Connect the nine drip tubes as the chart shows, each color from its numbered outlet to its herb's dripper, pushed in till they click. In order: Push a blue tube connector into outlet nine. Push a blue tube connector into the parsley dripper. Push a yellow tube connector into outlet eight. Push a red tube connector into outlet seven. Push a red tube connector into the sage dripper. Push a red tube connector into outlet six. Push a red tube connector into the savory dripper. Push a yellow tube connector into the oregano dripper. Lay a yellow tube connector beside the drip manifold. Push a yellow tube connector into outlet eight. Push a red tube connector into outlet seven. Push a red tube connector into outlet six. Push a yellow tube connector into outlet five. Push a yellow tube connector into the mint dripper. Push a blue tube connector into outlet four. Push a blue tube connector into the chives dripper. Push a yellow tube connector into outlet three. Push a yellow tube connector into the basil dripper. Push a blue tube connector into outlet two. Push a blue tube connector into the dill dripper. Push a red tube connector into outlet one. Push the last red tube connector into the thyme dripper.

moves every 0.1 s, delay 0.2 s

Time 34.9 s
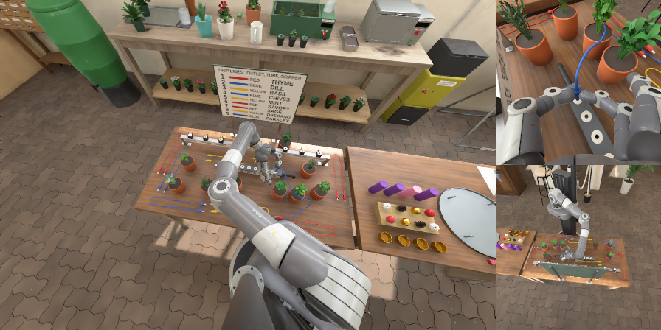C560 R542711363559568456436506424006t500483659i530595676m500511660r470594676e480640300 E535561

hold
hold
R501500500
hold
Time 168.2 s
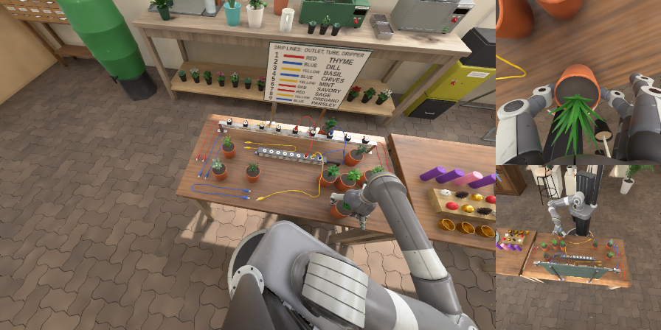C560 R615697302500600500581500442073t500449676i530598675m500545675r470604673e635651209 E535561

Rt500495500m500503502
Rt500488500i500512493m500512501r500511493
Rt500487500i500518488m500515500r500514491
Rt500491500i500517488r500511492
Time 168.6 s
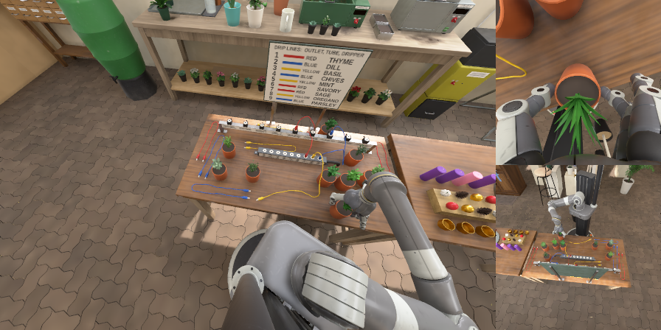C560 R615696302500600500581500442080t500445676i530600675m500549678r470602674e635651209 E535561

Ri500510492r500507495
Rr500505496
Ri500506495r500507495
Ri500506495r500511491
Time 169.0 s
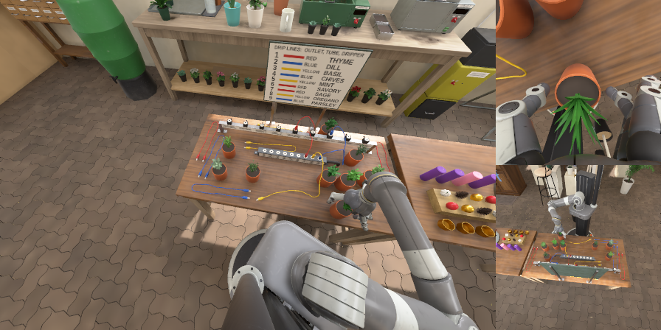C560 R615696302500600500581500442104t500435676i530615665m500563678r470614666e635651209 E535561

hold
hold
R500495500i500505496
R500490500i500505496
